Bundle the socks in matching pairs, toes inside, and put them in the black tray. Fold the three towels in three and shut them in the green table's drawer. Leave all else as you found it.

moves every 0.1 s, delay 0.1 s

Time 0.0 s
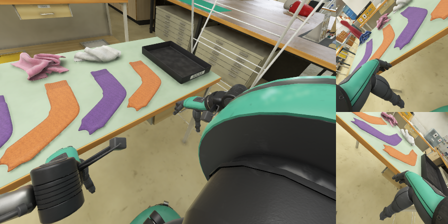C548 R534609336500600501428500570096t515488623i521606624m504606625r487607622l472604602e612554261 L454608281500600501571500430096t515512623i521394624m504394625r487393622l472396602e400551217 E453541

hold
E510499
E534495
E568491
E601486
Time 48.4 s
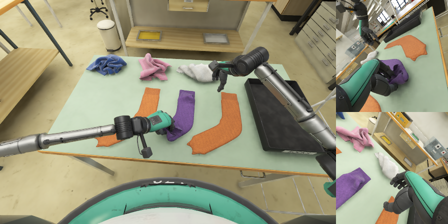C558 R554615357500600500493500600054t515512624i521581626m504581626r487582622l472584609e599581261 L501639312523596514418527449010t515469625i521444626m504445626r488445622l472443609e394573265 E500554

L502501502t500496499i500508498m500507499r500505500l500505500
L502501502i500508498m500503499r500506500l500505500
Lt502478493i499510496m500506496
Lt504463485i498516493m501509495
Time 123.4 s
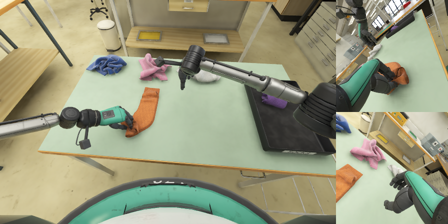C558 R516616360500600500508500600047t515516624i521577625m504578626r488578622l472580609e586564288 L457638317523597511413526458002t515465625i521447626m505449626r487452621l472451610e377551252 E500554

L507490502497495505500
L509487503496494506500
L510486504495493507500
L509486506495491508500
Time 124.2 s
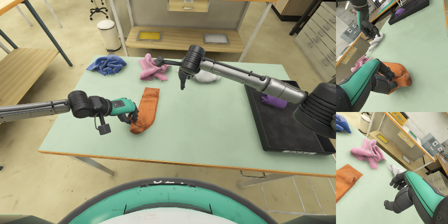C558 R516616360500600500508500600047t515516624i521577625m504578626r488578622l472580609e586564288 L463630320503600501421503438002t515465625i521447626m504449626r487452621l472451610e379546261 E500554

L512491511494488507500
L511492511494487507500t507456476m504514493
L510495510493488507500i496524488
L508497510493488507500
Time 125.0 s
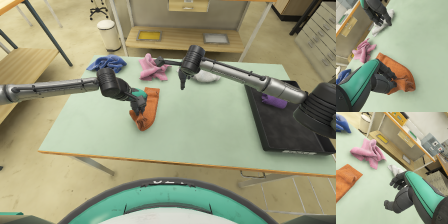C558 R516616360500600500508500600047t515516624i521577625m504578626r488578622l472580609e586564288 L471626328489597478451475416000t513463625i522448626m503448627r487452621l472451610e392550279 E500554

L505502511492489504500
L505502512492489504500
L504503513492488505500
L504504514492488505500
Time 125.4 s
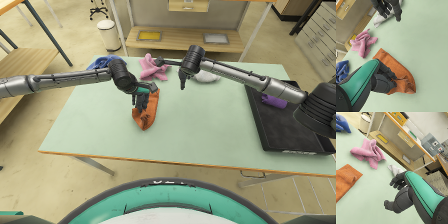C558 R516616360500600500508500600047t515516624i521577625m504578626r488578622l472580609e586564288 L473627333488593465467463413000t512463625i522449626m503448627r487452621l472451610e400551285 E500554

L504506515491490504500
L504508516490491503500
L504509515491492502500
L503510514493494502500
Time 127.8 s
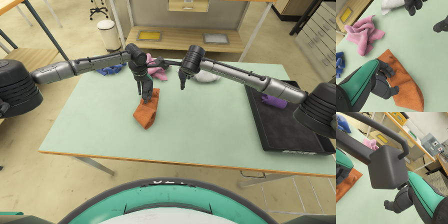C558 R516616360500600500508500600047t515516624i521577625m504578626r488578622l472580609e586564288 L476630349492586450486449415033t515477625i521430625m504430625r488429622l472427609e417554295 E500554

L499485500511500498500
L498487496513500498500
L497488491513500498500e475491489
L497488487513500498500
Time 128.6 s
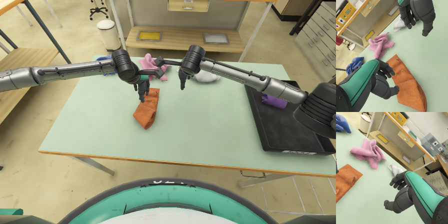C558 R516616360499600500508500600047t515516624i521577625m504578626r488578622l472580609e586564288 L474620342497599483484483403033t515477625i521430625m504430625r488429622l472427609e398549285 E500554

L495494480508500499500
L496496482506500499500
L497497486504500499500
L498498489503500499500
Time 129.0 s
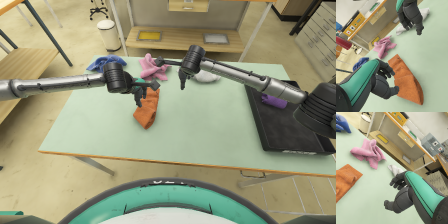C558 R516616360500600500508500600047t515516624i521577625m504578626r488578622l472580609e586564288 L472618335499600493484493401033t515477625i521430625m504430625r488429622l472427609e392549279 E500554

L499499493502500500500
hold
hold
hold
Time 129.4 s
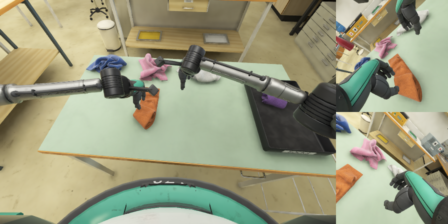C558 R516616360500600500508500600047t515516624i521577625m504578626r488578622l472580609e586564288 L472618334499600495484495401033t515477625i521430625m504430625r488429622l472427609e391549278 E500554

L500501496501500500500t500505500i500494500m500494500r500494500l500494500
L500503492503500500500t500506500i500493500m500493500l500493500
L500505487504500499500r500495500
L500506485505500499500m500498500
L499509483506500499500e494504491
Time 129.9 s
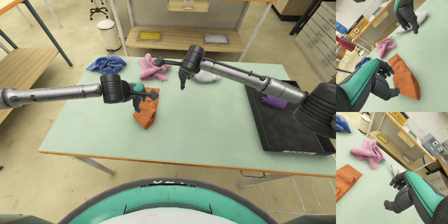C558 R516616360500600500508500600047t515516624i521577625m504578626r488578622l472580609e586564288 L472619330500600500484500401045t515483625i521423625m504423625r488423622l472421609e389551275 E500554

L500511483508501499500
L500513483509501499500
L500515484509500499500
L500517488508500499500
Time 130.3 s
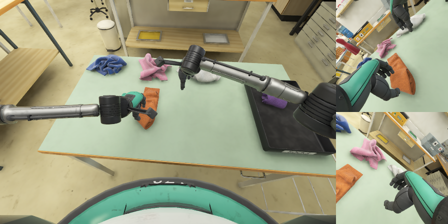C558 R516616360500600500508500600047t515516624i521577625m504578626r488578622l472580609e586564288 L472624324502599511483511402046t515483625i521423625m504423625r488423622l472420609e387554271 E500554

L500519493507500499500
L500520497504500499500
L500520499
L500519500
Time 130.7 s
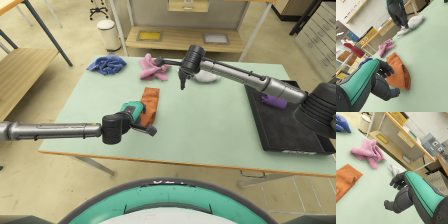C558 R516616360500600500508500600047t515516624i521577625m504578626r488578622l472580609e586564288 L472631321503598519484519403046t515483625i521423625m504423625r488423622l472420609e388559269 E500554

L500517500
L500513500e504503503
L500510500
L500505500
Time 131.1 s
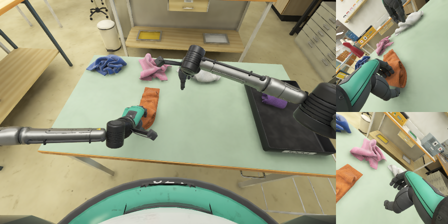C558 R516616360500600500508500600047t515516624i521577625m504578626r488578622l472580609e586564288 L472638322503598519484519403045t515483625i521423625m504423625r488423622l472420609e390561270 E500554

hold
hold
hold
L500501501t500494500i500504500m500505500r500505500l500506500
L500501502
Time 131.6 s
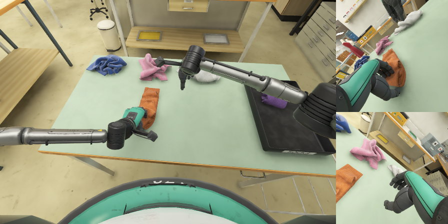C558 R516616360500600500508500600047t515516624i521577625m504578626r488578622l472580609e586564288 L472639322503598519484520403044t515482625i521424625m504424625r488424622l472422609e390562270 E500554

L500501503t500494500i500504500m500505500r500505500l500506500
L500501503t500495500i500504500m500505500r500505500l500506500
L501501503t500495500i500504500m500505500r500505500l500506500
L501501503i500504500m500505500r500505500l501505500
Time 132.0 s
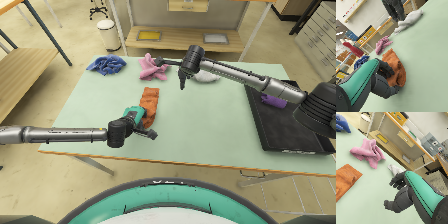C558 R516616360500600500508500600047t515516624i521577625m504578626r488578622l472580609e586564288 L472639323503598519484520403031t516475625i521429625m504430625r488431622l472430609e390562270 E500554

L500501503t499495500i500504500m500505500r500505500l501505500
L500501503t499495499i500504500m500505500r500505500l500505500
L501502503t500495499i500504500m500505500r500505500l500505500
L501502503t500495500i500504500m500505500r500505500l500505500
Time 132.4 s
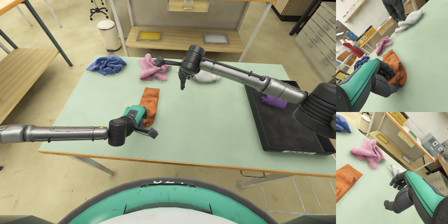C558 R516616360500600500508500600047t515516624i521577625m504578626r488578622l472580609e586564288 L472639324503598519484520403021t515470624i521434625m504435625r488436622l472437609e391562271 E500554

Li500504500m500505500r500505500l500505500
L500502502t500497500i500504500m500505500r500505500l500505500
L500502503t500495500i500504500m500505500r500505500l500505500
L500503503t500494500i500504500m500505500r500505500l500505500
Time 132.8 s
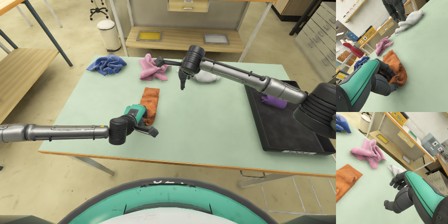C558 R516616360500600500508500600047t515516624i521577625m504578626r488578622l472580609e586564288 L473639326503598520484520403014t515468625i521438625m504439625r488442622l472443609e391562271 E500554

L500503503i500504500m500505500r500505500l500505500
L500503503t500492499i500505500m500505500r500505500l500505500
L500503503t499497499i500505500m500505500r500506500l500505500
L500504503i500506500m500506500r500506500
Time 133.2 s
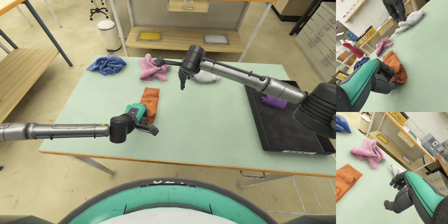C558 R516616360500600500508500600047t515516624i521577625m504578626r488578622l472580609e586564288 L473639327503598520484520403009t516466626i521441626m504443626r488448622l472448609e391562272 E500554

L500504502i500506500m500500499
Li500507500m500499500
Li500507499
Lt500493498i500504498r500500499l501499500
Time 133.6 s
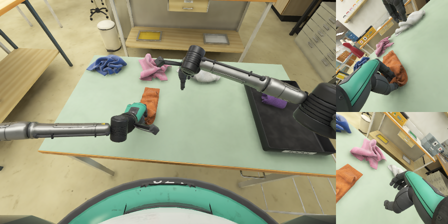C558 R516616360500600500508500600047t515516624i521577625m504578626r488578622l472580609e586564288 L473639327503598519484520403008t515469626i521446627m504445625r488452622l472451609e391562272 E500554

Lt501477493i499511496m501504499
Lt503463484i498518491m501508496
Lt505454476i498522488m501511495r500501500
Li497523488l500501500
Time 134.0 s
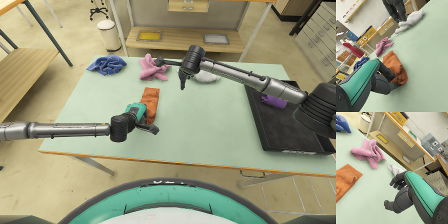C558 R516616360500600500508500600047t515516624i521577625m504578626r488578622l472580609e586564288 L473639327503598519484520403003t516464625i523447626m504447624r488452622l473450609e391562272 E500554

Li496524488
hold
L499504501
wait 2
R507500500t500496500i500504500m500504500r500505500l500504500 L499500501498500500500
R514500498t500490500i500510500m500510500r500510500l500510500 L499496502497500501500
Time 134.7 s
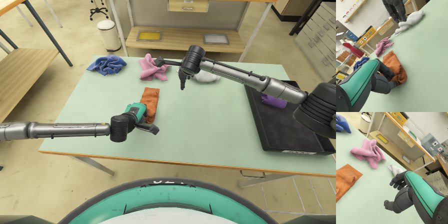C558 R517616360500600500508500600048t515516624i521578625m504579626r488579622l472581609e587564288 L473638327504598519484519403002t516463624i521446627m504447624r488452622l473451609e391562272 E500554

R521500497t500485500i500515500m500514500r500515500l501510499 L500491503496500501500
R524500495t500483500i500516500m500517500r500517500l500514496e519494491 L501487504496500501500
R529500494t500482499i500517499m500517499r500514500l500512495 L501483507495500501500
R531499494t500486499i500513499m500514500r500512500l500511495 L502482508493500501500
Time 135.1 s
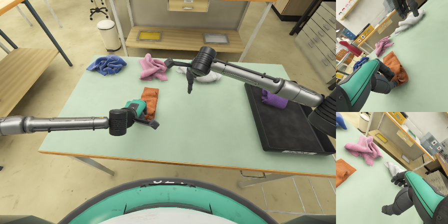C558 R526616358500600501508499600088t515496624i521598625m504598626r488598622l472598606e595562283 L473634328502599513484513402001t516462624i521445627m504447625r488452622l473451609e391558273 E500554

R531500495r500508500l500507496 L502482510491500501500
R527500495r500505500 L503483512491500501500e506485514
R523500496 L503485515491500501500
R518500497 L503487516492500502500
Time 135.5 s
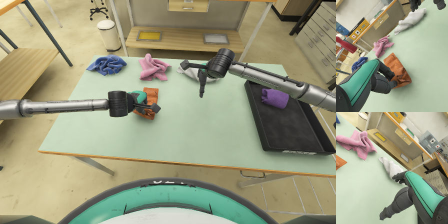C558 R538615356499600501508499600096t515488623i521606624m504606626r487607622l473602603e603560277 L474627333501600500483500401001t516462624i521445627m504447625r488453622l473451609e393553278 E500554

R510500498 L503488517493500502500
L503489517493500501500
L503491518493500501500
L503493519493499501500
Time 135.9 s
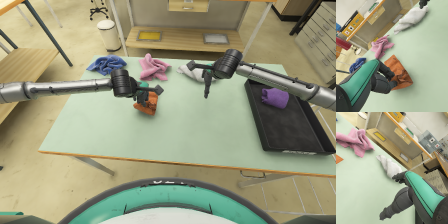C558 R541616356500600500508500600096t515488623i521606624m504606626r487607622l473602603e605560276 L475623339498599490483490402001t516462624i521445627m504447625r488453622l473451609e397550283 E500554

L503496520493499501500
L503499520493499501500
L503501520493499501500
L503502519493499501500
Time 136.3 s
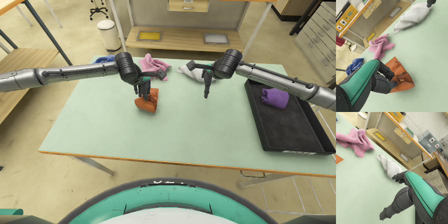C558 R540616356500600500508500600096t515488623i521606624m504606626r487607622l473602603e605560276 L476622347497598479485479403001t516462624i521445627m504447625r488453622l473451609e403550288 E500554

L502503520493499501500e519498513
L502505520493499501500e521498513
L502506520492499501500
L503507518492499501500
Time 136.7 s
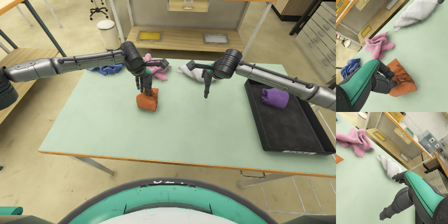C558 R540615356500600500508500600096t515488623i521606624m504606626r487607622l473602603e605560276 L478624355496595468487468406001t516462624i521445627m504447625r488453622l473451609e412549294 E500554

L502510517492500501500
L502512515492500501500
L502513513493500501500
L502512511495499501500
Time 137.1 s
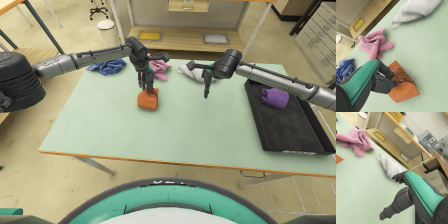C558 R540616356500600500508500600096t515488623i521606624m504606626r487607622l473602603e605560276 L478629361495590457487457411001t516462624i521446627m504447625r488453622l473451609e424552297 E500554

L501510509496499501500
L500508506497500501500
L500504503498500501500
hold
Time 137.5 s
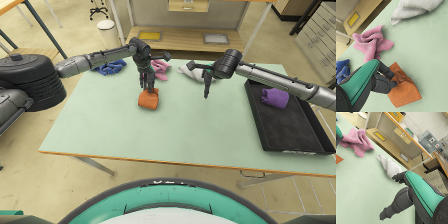C558 R540616356500600500508500600096t515488623i521606624m504606626r487607622l473602603e605560276 L479632364494588452489452413001t516462624i521446627m504447625r488453622l473451609e431554299 E500554

L500500500
hold
hold
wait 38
L501500502
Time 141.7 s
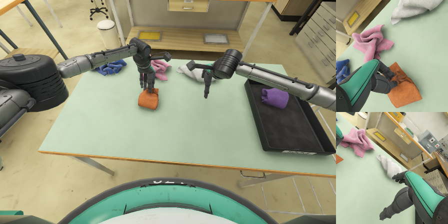C558 R540616356500600500508500600096t515488623i521606624m504606626r487607622l473602603e605560276 L479633364494588452489452413001t516462624i521446627m504447625r488453622l473451609e431554299 E500554

L502502504501500500500
L503502505
L503502505501500500500
L504502506
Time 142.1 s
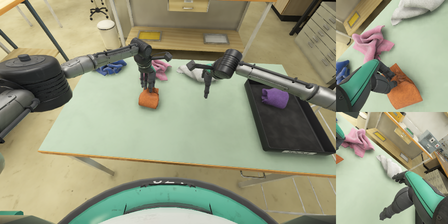C558 R540616356500600500508500600096t515488623i521606624m504606626r487607622l473602603e605560276 L480633366494588453489453413001t516462624i521446627m504447625r488453622l473451609e434555299 E500554

L503503505501500499500
hold
L500500501
hold
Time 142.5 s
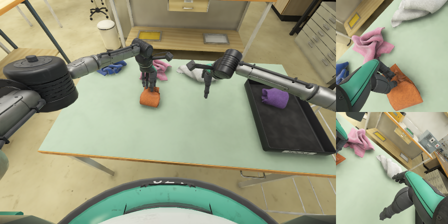C558 R540616356500600500508500600096t515488623i521606624m504606626r487607622l473602603e605560276 L481634367495589454488454412001t516462624i521445627m504447625r488453622l473451609e436555299 E500554

hold
hold
L500500500
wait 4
L500499501t505462479i498525488m500509495l499499500
L500499501501500500500t502476489i499513494m500501498r499493501l499494501
L500499502t500500498i500495498m500489500r499483501l498483501
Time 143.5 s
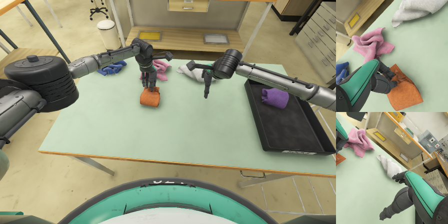C558 R540616356500600500508500600096t515488623i521606624m504606626r487607622l473602603e605560276 L481634368495589454488454412002t516462624i521445627m504446624r487451622l472449609e436555299 E500554

L500500502501500500500t499514500i500485499m500484501r499480501l500479500
L500500502501500500500t499517501i500484499m500485501r501487499
L500499501t500516501i500487500m500491501r501491499l501492499
L500499502501500500500t500506500i500496500m500497500l501497499
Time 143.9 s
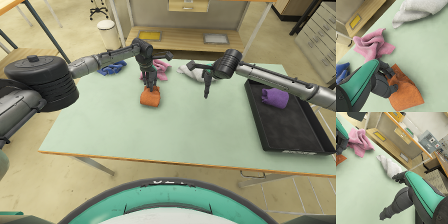C558 R540616356500600500508500600096t515488623i521606624m504606626r487607622l473602603e605560276 L481634368495589455488455411029t515474624i521431625m504430625r487433622l472429610e437555299 E500554

L500498503502500500500t500501500i500501500
L500495504504500500500t500499500m500501500
L500491506506500499500
L500487508508500499500t500499500
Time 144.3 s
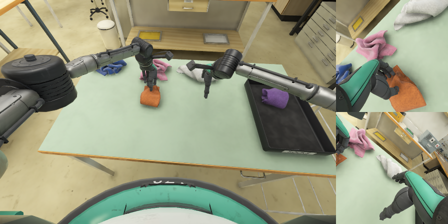C558 R540616356500600500508500600096t515488623i521606624m504606626r487607622l473602603e605560275 L481632370495592460488460409033t515477624i521430625m504429625r487429622l473428609e434554299 E500554

L499484507510500499500
L496482503511500499500
L491481498512500498500e464487494
L484479493512500498500
